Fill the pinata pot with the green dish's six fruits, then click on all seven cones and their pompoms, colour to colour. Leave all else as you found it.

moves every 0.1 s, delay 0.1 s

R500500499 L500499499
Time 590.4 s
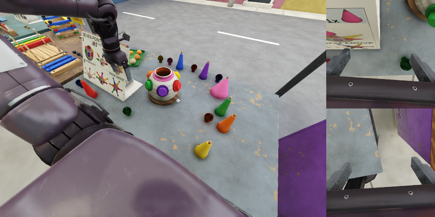C554 R626569256500600500577500437110e597496186 L447591370500600500577500436110e414504305 E540554

R500498499 L500498499
R500495499e500495502 L500494499e501496501
R500490498e501491501 L500490498e501490501
R500486498e501486501 L500485498e501486502
R500483498e501482502 L500481499e501483502
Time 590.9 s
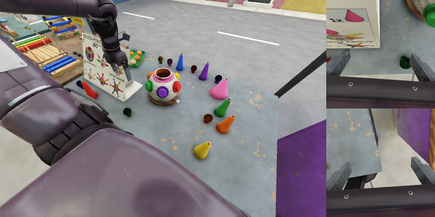C554 R626569256500600500577500437110e597496186 L447591370500600500577500436110e414504304 E540554

R499479499e500479502 L500478499e501480501
R499475499e499478503 L499475499e502478500
R500475499e499478502 L499475499e502478500
R500477498e500479502 L500477498e502479501
R500479498e500479502 L500479498e501480502
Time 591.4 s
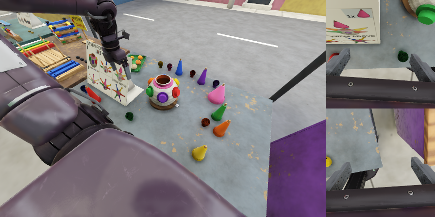C554 R626567256500600500577500437110e597495186 L447589370500600500577500436110e415503304 E540554

R500480499e500479502 L500479499e501480502
R500480499e500479502 L500479499e501480502
R500481498e501480502 L500480499e501480502
R500480498e501480502 L500479498e501480502
R500480498e501480502 L500479498e501480502
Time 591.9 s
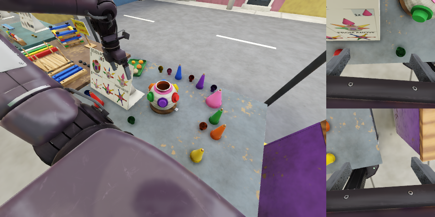C554 R626567256500600500577500437110e597495186 L447589370500600500577500436110e414503304 E540554

R500479498e500480502 L500479498e501479501
R500480499e501480502 L500480499e501480502
R500479499e501480502 L500479499e501480502
R500479499e500479502 L500478499e501479501
R500480498e500479502 L499479498e501479501
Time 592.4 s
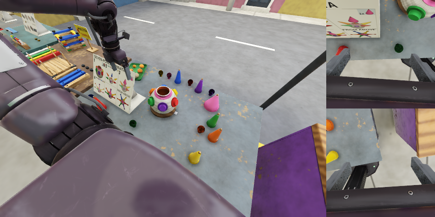C554 R626567256500600500577500437110e597495186 L447589370500600500577500436110e414503304 E540554

R500480498e501480502 L499479498e501480502
R500479498e501480502 L500479499e501480502
R500478498e500479502 L500478499e502479502
R499480499e500479502 L500479498e501480502
R499480499e501480502 L500479498e501480502
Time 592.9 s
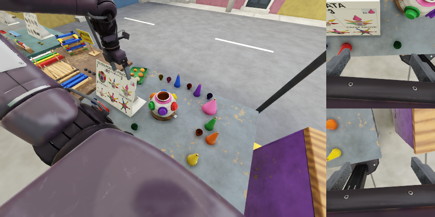C554 R626567256500600500577500437110e597495186 L447589370500600500577500436110e414503304 E540554

R500479498e501480502 L500479498e501480502
R500480498e500480502 L500479499e501480502
R500480498e500480502 L500479499e502480502
R500481498e501481502 L500481498e501480502
R500484499e503481502 L500484498e500482503
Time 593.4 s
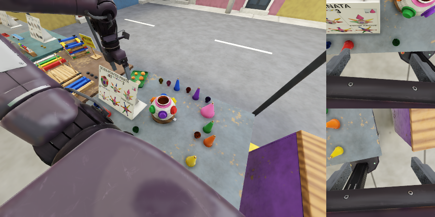C554 R626568256500600500577500437110e597495186 L447590370500600500577500436110e414503304 E540554

R500490499e503486502 L500489498e500486503
R500494498e501493502 L499493499e501493502
R500498498
hold
L500499498
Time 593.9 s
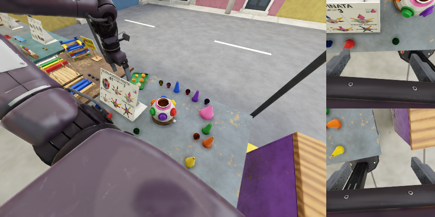C554 R626569256500600500577500437110e597496185 L447591370500600500577500436110e414504304 E540554

hold
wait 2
R501499497
R504498494501501499500
R507498491502501499500e498499493
R510497488503501499500e496498490 L500498498
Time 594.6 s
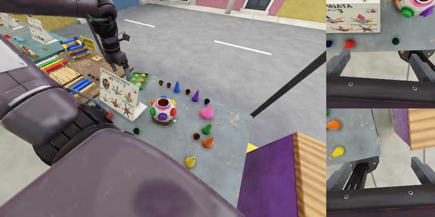C554 R627569254501600501577500436110e597496183 L447591370500600500577500436110e414504304 E540554

R512497485503502498500e495500487
R514498481503502498500e495502484
R515498479504502498500e494502481
R516498478505503497500e493503478
R516500476506503498500e492506476
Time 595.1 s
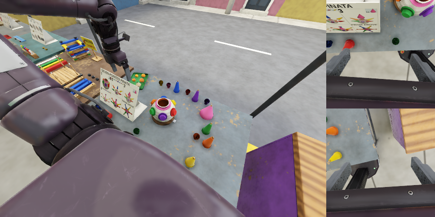C554 R635568245505599509574502433110e594497172 L447591370500600500577500436110e414504304 E540554

R515503474507502498500e492508474
R514505475507502498500e492511473
R513508476508502498500e493513474
R511512476508502499500e493516473
R510516478508502499500e494518474
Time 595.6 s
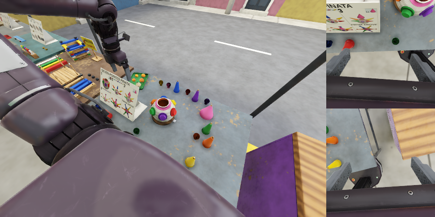C554 R643572232508597523572510431110e589504157 L447591371500600500577500436110e414504305 E540554

R509521481508501499500e494519476
R507524483508502499500e494521477
R505527485507503499500
R504529488506503498500
R502531491506503498500e497522484
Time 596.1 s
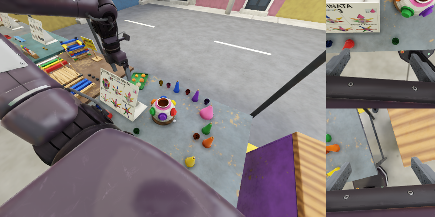C553 R647586224512592536569519430110e586516145 L447591371500600500577500436110e414504305 E540554

R499532495506503499500e498523485
R497532498506502499500e499523488
R495530501506502499500e500522491
R492528505506502500500e500522491
R490527508505502500500e502521493
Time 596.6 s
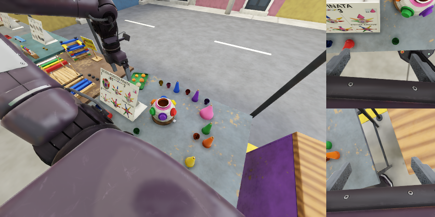C553 R646604224514587546566527430110e585528138 L447591371500600500577500436110e414504305 E540554

R490525510505501500500e503520495
R489522512505501500500e502519495
R488520512505501500500e502517497
R488517512505500500500e502515498
R488514511504500500500e502514499
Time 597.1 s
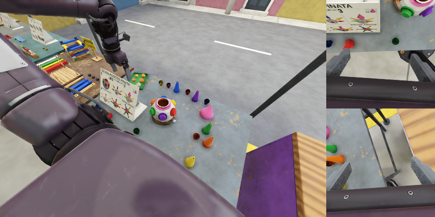C553 R640616231515583554565533432110e586538135 L447591371500600500577500436110e414504305 E540554

R490511510503500500500e503512500
R491509510503500500500e503510500
R492507508e503508500
R493506506502500500500e502505500
R495504504e501503499
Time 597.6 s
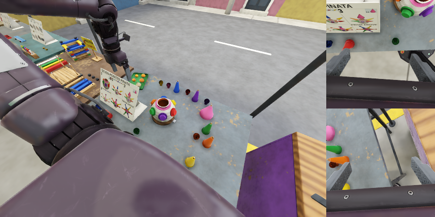C553 R636622236515580558565537433110e587543135 L447591371500600500577500436110e414504305 E540554

R497502501e501503500
hold
R499499499
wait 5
R499499498
hold
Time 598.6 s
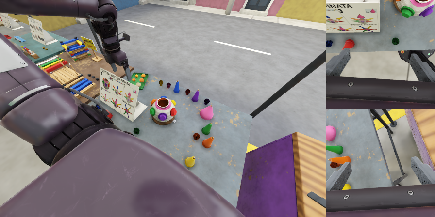C553 R635622237515580558565537433110e587544135 L447591371500600500577500436110e414504305 E540554

hold
hold
B500501499
B500506498
B499512496
B499518493
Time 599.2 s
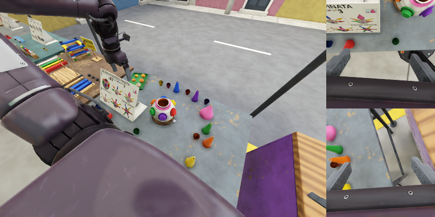C553 R635622237514580559565537434110e585544136 L447591371500600500577500436110e413504306 E540554

B499524490
B499531488
B499536486
B499541484
B498545482
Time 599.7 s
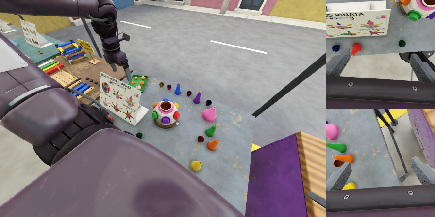C553 R635622237515580559565537433110e584544136 L447591371500600500577500436110e412504308 E540554

B498550481
B498553480
B499557478
B499560476
B498562476
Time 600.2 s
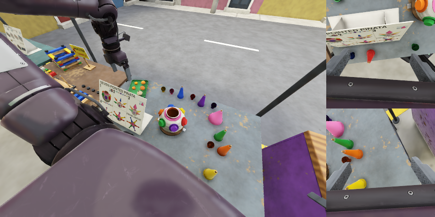C553 R635622237515580559565537434110e583544137 L447591371500600500577500436110e412504309 E540554

B498563476
B498564475
B498565474
B498564475
B499563475
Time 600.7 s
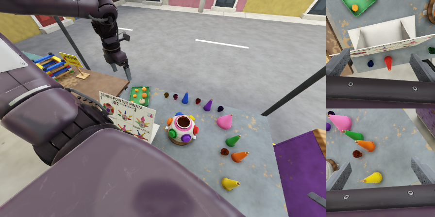C553 R635622237515580559565537433110e583544136 L447591371500600500577500436110e412504308 E540554

B499562476
B498561476
B498558478
B499554479
B499550480
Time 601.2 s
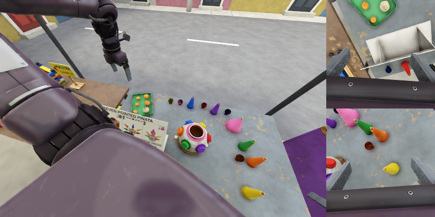C554 R635622237515580558565537433110e584544136 L448591371500600500577500436110e413504307 E540554

B498546481
B498542484
B499537486
B499531488
B499526490
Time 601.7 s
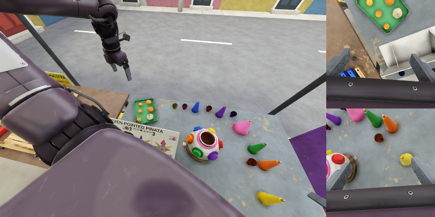C554 R635622237515580558565537433110e586544135 L448591371500600500577500436110e414504306 E540554

B499520492
B499513494
B500507497
hold
hold
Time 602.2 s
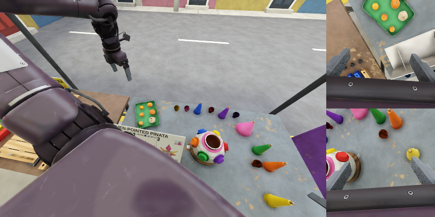C554 R635622236515580558565537433110e587544135 L448591370500600500577500436110e415504305 E540554

hold
hold
hold
hold
L498501500
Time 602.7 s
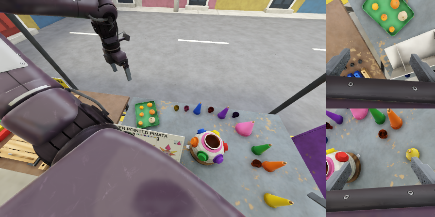C553 R635622237515580558565537433110e586544135 L447591371500600500577500436110e414504305 E540554

L497505500500499499500
L495512501500497499500e493511504
L492520503501496498500e489518507
L490528504501495498500e486524508
L491536504500494498500e485529510
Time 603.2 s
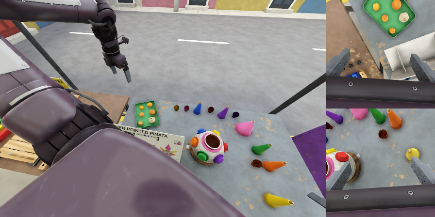C553 R635622237515580559565537434110e586544135 L445598372502600500580498440110e409511307 E540554

L494543502500494497500e485535512
L499548501500494498500e486540513
L505553498499495499500e490544515
L511556495498496499500e495545516
L518557492499497500500e499547516
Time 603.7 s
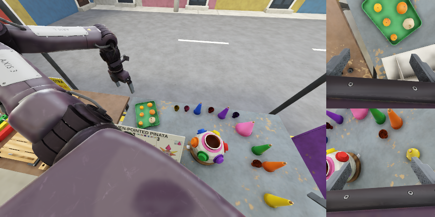C554 R635622237515580558565537433110e587544135 L445625373506600499586494449110e404533315 E540554

L525555490499499501500e505548518
L530552488499501501500e510546518
L534548487500502501500e513544516
L536542486501503502500e516538515
L536534486501504502500e520533515
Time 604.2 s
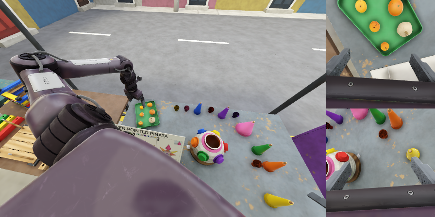C554 R635622237515580558565537433110e587544135 L461655367504600497586495449110e409558324 E540554

L535527488502505502500e520528513
L529523488502505502500e519524510
L524516491502504501500e517518508
L517511493501503501500e513513506
L511505496501502501500e509509504
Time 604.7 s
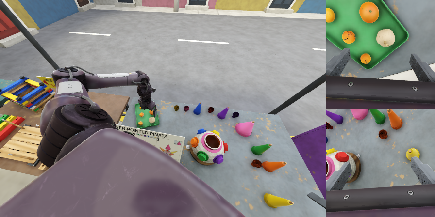C554 R635622237515580558565537433110e586544135 L476667362501600499582499442110e417569329 E540554

L504502498e504503502
hold
hold
hold
hold
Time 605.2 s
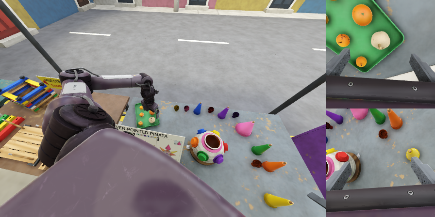C554 R635622237515580558565537433110e586544135 L479669361500600500581500441110e419570330 E540554

hold
L499499498
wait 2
L499511499500500500460
L499522499500500500460
L500523499500500500460
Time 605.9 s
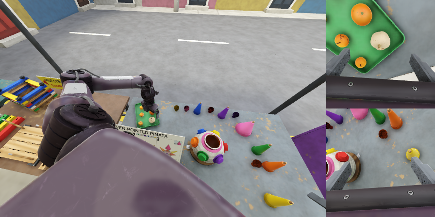C553 R635622237515580559565537433110e586544135 L479673361499600500581500441103e420572330 E540554

L500518500500500499464
L499510500
L498502499501500500500
hold
hold
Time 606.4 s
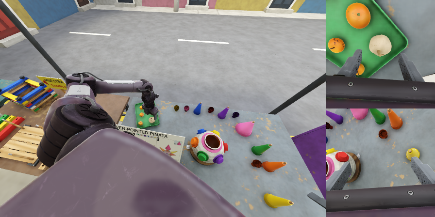C554 R635622236515580559565537433110e586544135 L479679361500600500580500441067e421574330 E540554

L499511500
L498522501
L498524500500500500497
L499520500
L500515499
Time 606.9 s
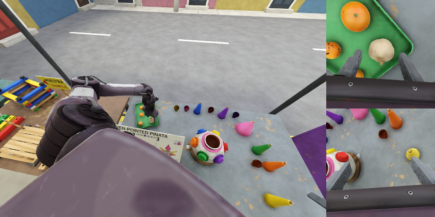C554 R635622236515580558565537433110e586544135 L479688361500600500581500441067e424579329 E540554

L499512499
L500510499
L500508499500500500497
L499504500500500500497
L499501500500500500497
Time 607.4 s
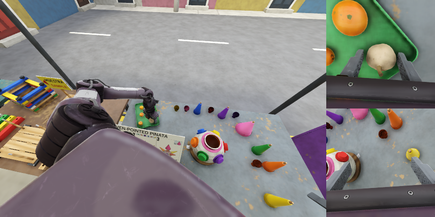C554 R635622237515580558565537433110e586544135 L479693361500600500581500441061e426582329 E540554

hold
L500499499500500500497
hold
L500499499500500500497
hold
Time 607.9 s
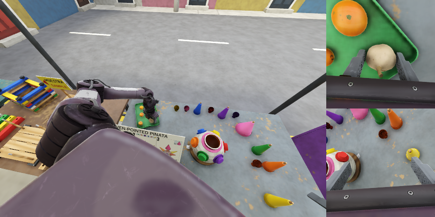C554 R635622237515580559565537433110e586544135 L479693361499600500581500441053e426582329 E540554

L499500500500500499497
hold
L499499499500500500497
hold
L500500500500500500497
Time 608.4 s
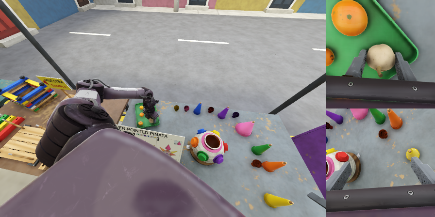C554 R635622237515580558565537433110e586544135 L479693361500600500581500441050e426582329 E540554

L499500500500500500497
L499499499501500500497
L499500499501500500497
L499500499500500500497
L500496499500500500497
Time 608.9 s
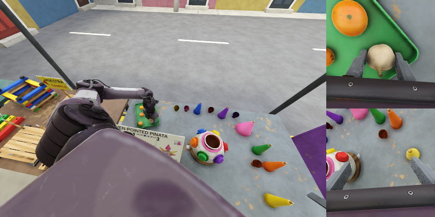C554 R635622237515580559565537433110e586544135 L478693361500600500581500441049e426582329 E540554

L502476498500501500497
L507457496500504500497
L521455487500510500497
L537464476500515500497
L547470471500518500497
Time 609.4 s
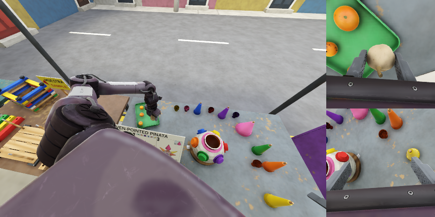C553 R635622237515580559565537433110e587544135 L488676356500600500572500430049e425577331 E540554

L550474470499519500497e530507513
L549476470499518500497e536500517
L549476470500518500497e541493519
L549477469500519500497e547485520
L549477469500519499497e551480518
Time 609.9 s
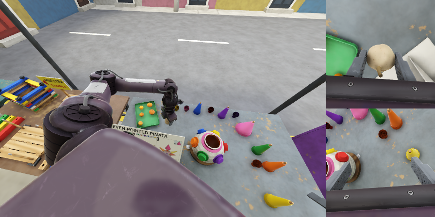C554 R635622236515580558565537433110e586543135 L516662339500600500542500409049e445575340 E540554

L549478469501518498497e553477514
L550479468501518498497e557471510
L550479469500518499497e561468504
L549480470500518499497e563463497
L549481469500518500497e561463490
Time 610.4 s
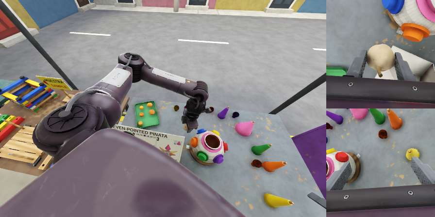C554 R635622236515580558565537433110e586543135 L544651322503600501508500400049e476558344 E540554

L549481470500518500497e559476483
L547483470500518500497e552482479
L543486472500517500500e548482475
L535492477500513501497e541489474
L526497482500510502497e534493475
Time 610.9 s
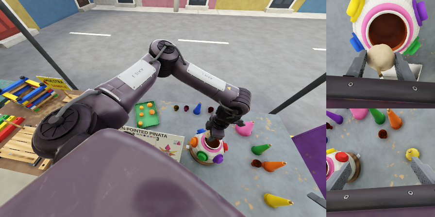C553 R634622237515580559565537433110e585543135 L569643307501600500477501403049e504547332 E540554

L513499490500506501497e519496485
L503498498500502499497
hold
hold
hold
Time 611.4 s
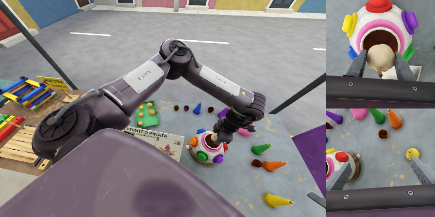C553 R634622237515580558565537433110e585543135 L572643305500600500471500404049e508546329 E540554

hold
L499512500500499501497
L497524500500499501497
L497525500500500500497
L498521501
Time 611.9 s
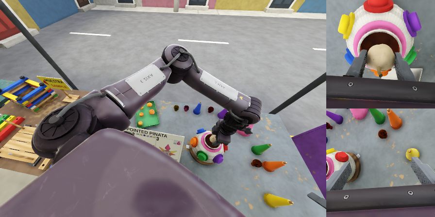C553 R634622237515580559565537433110e585543135 L572651305499600500472500404049e509551328 E540554

L498516500
L498512500500500500510
L498507500500500500507
hold
hold
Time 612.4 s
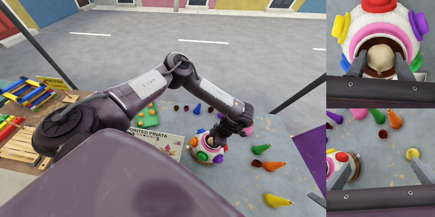C553 R634622237515580559565537433110e585543135 L572657305499600500472500404053e510554327 E540554

hold
hold
hold
hold
hold
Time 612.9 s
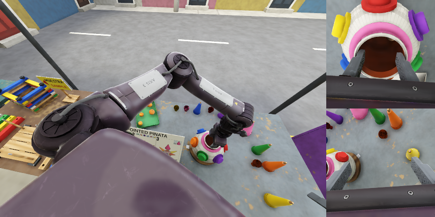C553 R634622237515580559565537433110e585543135 L572657305499600500472500404056e510554327 E540554

hold
L498499500
hold
hold
hold
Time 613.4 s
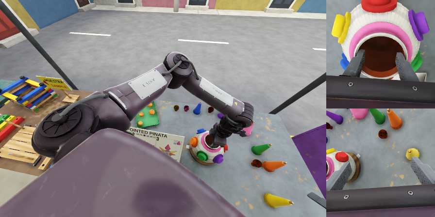C553 R634622237515580559565537433110e585543135 L572657305499600500472500404056e510554328 E540554

hold
L493482504500498499500
L486468510500495498506e482479516
L472478523500491497500e468484523
L458497532500488498500e458495527
L453507536500487499500
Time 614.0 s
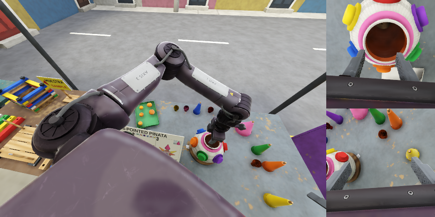C553 R634622237514580559565537434110e585543135 L563649312502600500482501402056e495549338 E540554

L454509536500486500500
L454511536500486500500
L454512535500486500500e455502512
L454513535500486501500
L454512535500486501500
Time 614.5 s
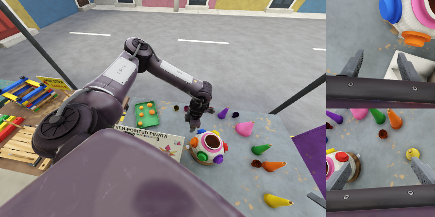C554 R634622236515580559565537433110e585544135 L538655332503600501509501400062e471550345 E540554

L454513535500486501500
L454514535499487501500e463502500
L454514536499487501500
L455515535500486501500
L455516534500486501500
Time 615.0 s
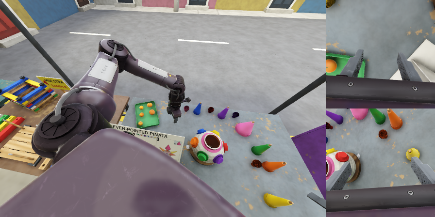C554 R635622236515580559565537433110e586544135 L514663352501600500535500406062e450554345 E540554

L455515534500486500500
L455515535500486500500e481503496
L456516534500486500500
L459516533501487500500
L462516529500488500500
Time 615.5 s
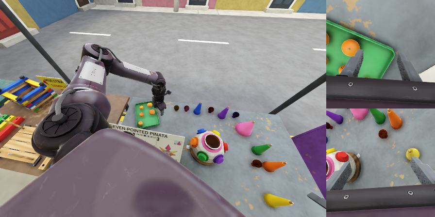C554 R635622236515580559565537433110e586543135 L490672371500600500558500419062e438556342 E540554

L470515523500490500500
L478513517501493500500
L488507509501496500500
hold
L500499499
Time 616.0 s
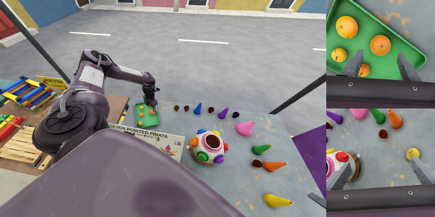C554 R635622236515580558565537433110e586544134 L478679380500600500569500428062e437559341 E540554

hold
hold
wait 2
L501500498
hold
L500499499
